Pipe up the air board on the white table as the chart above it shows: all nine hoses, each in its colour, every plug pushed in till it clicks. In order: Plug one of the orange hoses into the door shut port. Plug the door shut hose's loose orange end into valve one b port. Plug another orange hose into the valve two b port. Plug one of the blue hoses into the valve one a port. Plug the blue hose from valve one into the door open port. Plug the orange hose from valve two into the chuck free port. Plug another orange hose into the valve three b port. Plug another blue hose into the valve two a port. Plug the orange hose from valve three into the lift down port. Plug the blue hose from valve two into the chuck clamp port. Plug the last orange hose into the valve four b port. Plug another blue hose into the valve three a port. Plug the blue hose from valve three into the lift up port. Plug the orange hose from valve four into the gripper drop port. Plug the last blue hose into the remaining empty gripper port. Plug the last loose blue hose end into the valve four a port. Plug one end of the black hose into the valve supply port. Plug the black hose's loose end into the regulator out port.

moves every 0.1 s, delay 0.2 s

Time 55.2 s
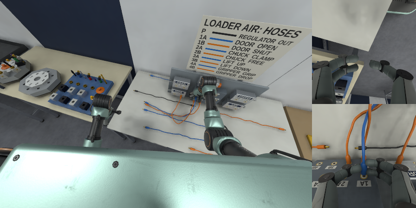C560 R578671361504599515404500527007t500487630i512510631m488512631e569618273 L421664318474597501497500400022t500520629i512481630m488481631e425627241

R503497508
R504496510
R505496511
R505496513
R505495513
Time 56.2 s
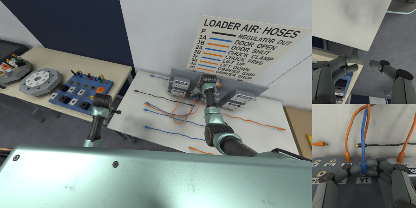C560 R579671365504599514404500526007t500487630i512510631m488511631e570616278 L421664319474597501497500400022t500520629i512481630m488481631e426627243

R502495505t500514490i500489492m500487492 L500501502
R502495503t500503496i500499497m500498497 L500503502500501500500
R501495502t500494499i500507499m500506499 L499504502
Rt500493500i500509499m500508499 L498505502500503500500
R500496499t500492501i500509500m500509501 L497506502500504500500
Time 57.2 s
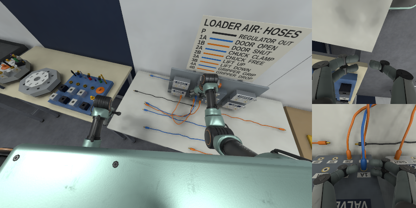C560 R579666363504599516403500526024t500479629i512520631m488521631e569617275 L419669321474597503487500401022t500520629i512481630m488481631e424626241

R511497447503480500500 L496510504500507500500
R515502439503476500500 L497509503501507500500
R516503436503475500500 L498508503501506500500
R516503435503474500500 L497507502500505500500
R515503436503474501500 L497506503500504500500
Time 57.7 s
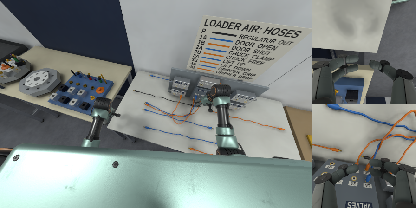C560 R583663339499598521400500496022t500480629i512519630m488519630e579624253 L417675324476597507474500404022t500520629i512481630m488481631e422626241

R513503445503478502500 L498505502500503500500
R510503453502484502500 L499504502
R506501468501491501500
R503500481500496500500 L499501501
R501499491
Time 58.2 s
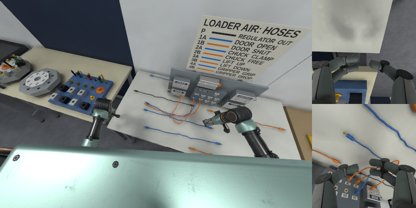C560 R589664311490596524409501459022t500480629i512519630m488519630e609610221 L415679325476597507469499405022t500520629i512481630m488481631e421626242

hold
R500499499
hold
B500499499
B500493495
B501480487
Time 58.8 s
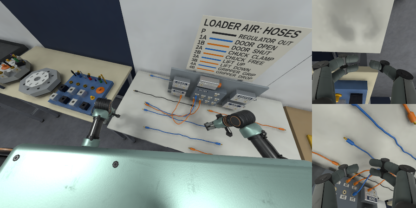C560 R590664308489597524409501458022t500480629i512519630m488519630e616603217 L415679326476597507469500405022t500520629i512481630m488481631e421626242

B502465478
B503453470
B503442463
B502437459
B502436458
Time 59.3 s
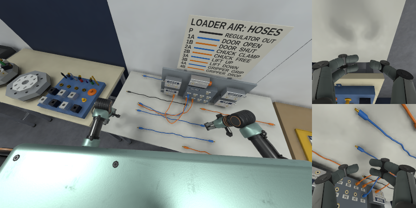C560 R591664308490597524409501458022t500480629i512519630m488519630e618603217 L417679326477597507469500405022t500520629i512481630m488481631e424626242

B502439459
B502447464
B502455469
R497498499500500500500 B502468478
B501481488
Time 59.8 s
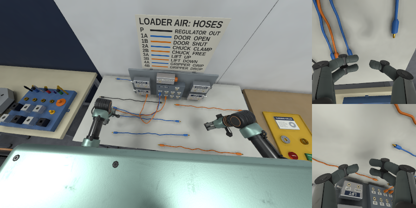C560 R589665308489596524409500458022t500480629i512519630m488519630e614603217 L415679325476597507469499405022t500520629i512481630m488481631e420626242

hold
hold
hold
hold
hold
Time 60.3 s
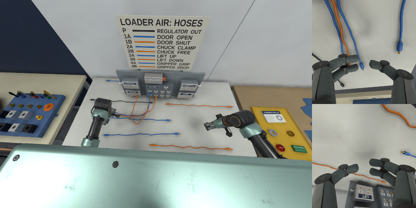C560 R589664308489596524409500458022t500480629i512519630m488519630e615603217 L415679325476597507469499405022t500520629i512481630m488481631e420626242

hold
hold
hold
R498498499
hold
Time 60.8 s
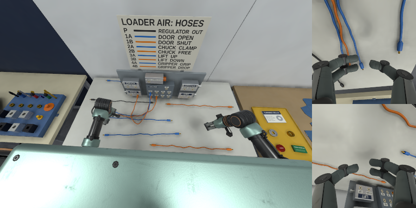C560 R590665308489596524409500458022t500480629i512519630m488519630e615603217 L415679326476597507469499405022t500520629i512481630m488481631e421626242

L499499500
L497499504
L493498509
L485497518
L477496527
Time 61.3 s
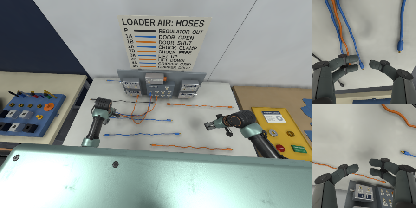C560 R590664308489597524409500458022t500480629i512519630m488519630e616603217 L415679326476597507469499405022t500520629i512481630m488481631e421626243

L471495535
L468494539
L471495535
L477497528501501499500
L486501516
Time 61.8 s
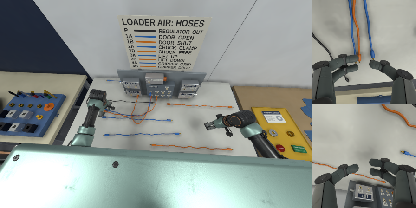C560 R590664308489597524409500458022t500480629i512519630m488519630e616603217 L403677341476597507469499405022t500520629i512481630m488481631e414622257

L492504508
L497503502
L499501500
hold
hold
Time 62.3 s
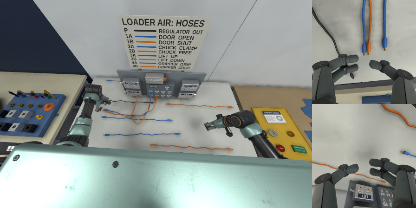C560 R590664308489597524409500458022t500480629i512519630m488519630e616603217 L396678350477597508468500405022t500520629i512481630m488481631e412619266

hold
L500505501500499501500
L501511503500498501500
L502520504500498500500
L502525504500498500500
L501525502
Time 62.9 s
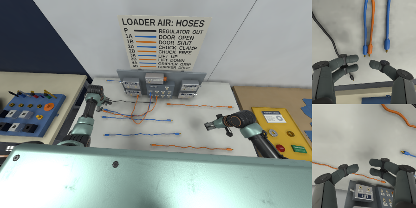C560 R590664308489597524409500458022t500480629i512519630m488519630e616603217 L397681351476597507470500405022t500520629i512481630m488481631e414619267

L500520500
L499514499
L500509499501500500500
L501504502
L502503504
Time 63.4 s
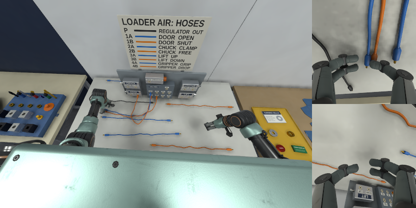C560 R590664308489597524409500458022t500480629i512519630m488519630e616603217 L397692352476597507471499404022t500520629i512481630m488481631e418619270

L503503508
L504504510t500502502
L504506509t500502503
L503507507t500503504
L501509502
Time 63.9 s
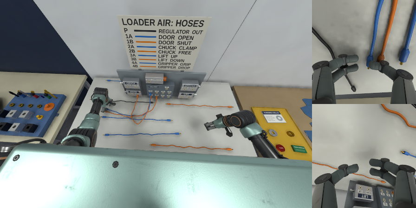C560 R590664308489596524409500458022t500480629i512519630m488519630e616603217 L398693357476597507471500404020t500518627i512481630m488481631e419618275

L501511500t500504505
R498499500 Lt500505506
Lt500506507
Lt500506508
Lt500507508
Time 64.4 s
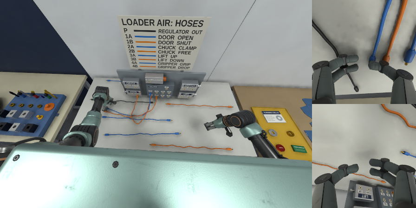C560 R590665308489596524409500458022t500480629i512519630m488519630e615603218 L398693359475597507471500404020t500517626i512481630m488481631e420617279

L500509497t500508509
L499505497t500508509
L499499496t500509509
L497490492
L496481488
L495474483t500501500
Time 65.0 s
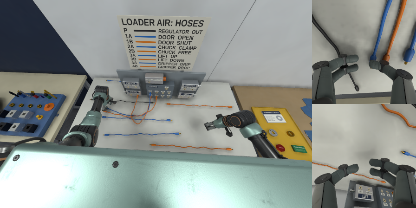C560 R590665308489596524409500458022t500480629i512519630m488519630e615603217 L398692359476597507471500404022t500520631i512481630m488481631e420617277

L494473479t500495495
L496482482500500499500t500494494
L497491488
L498498495
hold
